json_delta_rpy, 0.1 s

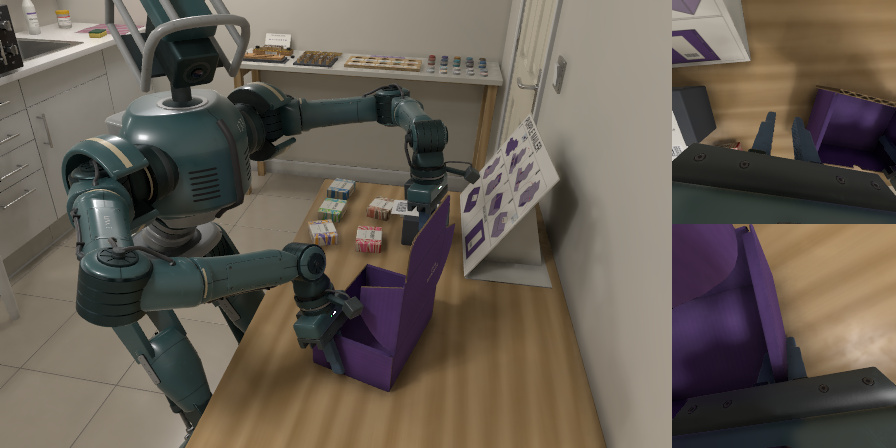R 477 -128 21, 35 3 -94, 7 -100 -1, 9. L 504 179 142, 11 -1 -99, 6 -100 2, 24. Base. Camera 822 -729 706, -44 74 -50, 85 52 1

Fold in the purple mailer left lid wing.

{"right": {"grip": 0.06}, "left": {"position": {"x": 13.9, "y": 8.3, "z": 3.8}, "rotation": {"roll": 0.0, "pitch": 2.6, "yaw": 0.0}}}
